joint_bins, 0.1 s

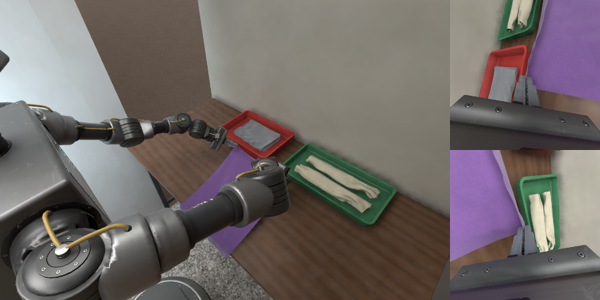R joints 75 10 -123 56 -23 -29 -134, 749 -156 949, 70 0 -72, 72 0 70, 2. L joints 45 15 -38 44 -35 -10 145, 749 157 949, 61 -50 -61, -71 0 -71, 2. Torso joints 937. Base. Camera 166 -509 1755, 45 57 -68, 73 -68 -9

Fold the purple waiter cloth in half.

130 128 129 129 127 128 128 0 129 128 129 130 128 126 128 0 128 128 128 128
